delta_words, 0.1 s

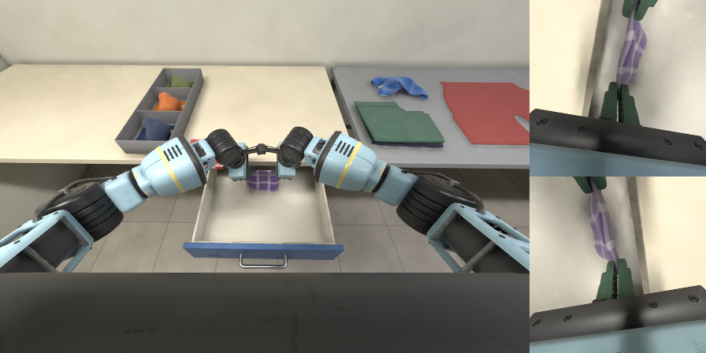R 50 554 429, -16 94 31, 0 -31 95, 4. L -58 551 424, 24 92 32, 0 33 -94, 5. Base. Head 0 54. Camera 1352, 0 81 59, 100 0 0

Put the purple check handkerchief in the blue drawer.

R right 1 down 8 near 5 tipaway 1 open 1 L down 9 near 5 tipaway 1 close 1
